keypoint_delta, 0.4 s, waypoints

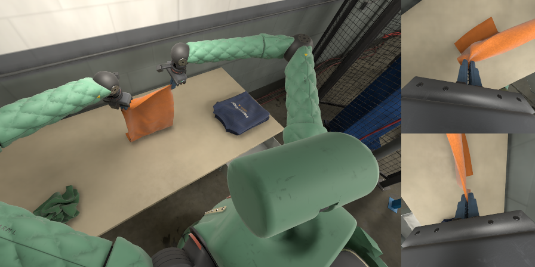R -85 644 733, -22 96 17, -54 -27 80, 4. L -302 674 594, 0 95 32, 98 6 -17, 4. Base. Camera 1828, 7 82 57, 100 -9 0

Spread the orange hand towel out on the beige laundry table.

R540562441502500495497498502 L539562441497500501506501499 B500500500
